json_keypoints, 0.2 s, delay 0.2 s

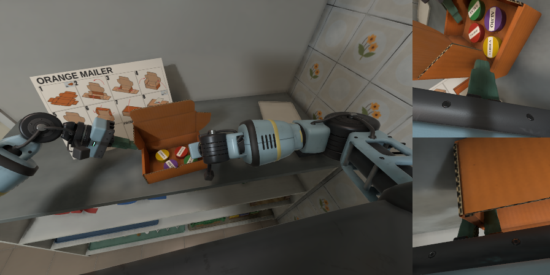R 527 -76 37, 64 6 -76, -9 100 0, 9. L 521 150 113, 12 -76 -64, -14 63 -76, 0. Base. Head -12 48. Camera 161 -16 507, 65 -14 -75, -21 -98 0
{"right": {"points": [450.1, -82.5, 128.3, 528.7, -90.2, 36.8, 526.1, -61.4, 36.7]}, "left": {"points": [506.6, 240.5, 190.3, 519.4, 156.1, 105.4, 522.3, 143.5, 120.7]}, "base": [0.0, 0.0, 0.000], "head": [-0.207, 0.843]}

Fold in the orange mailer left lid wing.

{"right": {"points": [450.5, -82.1, 125.9, 528.7, -87.2, 34.4, 527.3, -67.2, 34.3]}, "left": {"points": [503.7, 201.3, 195.9, 530.9, 118.9, 112.4, 532.0, 106.1, 127.8]}, "base": [-0.2, 0.0, 0.000]}
